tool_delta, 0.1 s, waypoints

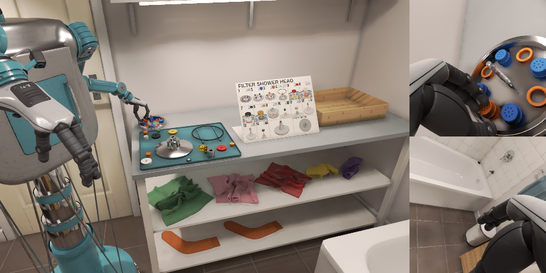R -229 237 361, 0 100 0, 88 0 -48, 96, tips 15 -12 123, 21 106 124, 4 106 125. L -382 632 1439, 0 100 0, -79 0 -62, 24, tips 15 -27 124, 24 -67 126, 6 -66 125. Base. Camera 1465, -1 47 88, 100 3 0

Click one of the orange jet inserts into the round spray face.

R503499500500500500500 L504503484500499500503t500502501i500498500m500497501 B500500499
